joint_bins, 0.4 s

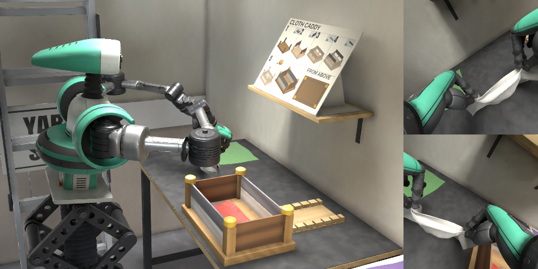R joints 96 36 -86 113 -124 77 -97, 511 -13 985, -1 17 -99, 100 0 -1, 0, tips 15 38 125, 25 49 125, 6 49 126, -10 43 56, -22 42 51. L joints 98 59 -87 122 61 -71 70, 505 140 986, 0 -12 -99, -100 0 0, 0, tips 9 -41 124, 23 -44 124, 6 -57 124, -10 -43 56, -22 -42 51. Torso joints 243. Base. Camera -215 -1569 1660, 37 87 -34, 92 -38 2

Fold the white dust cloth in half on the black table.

128 128 128 129 128 129 129 0 128 128 128 128 128 128 128 128 128 128 128 128 128 128 128 128 128 128 128 128 128 128 0 128 128 128 128 128 128 128 128 128 128 128 128 128 128 128 128 128 128 128
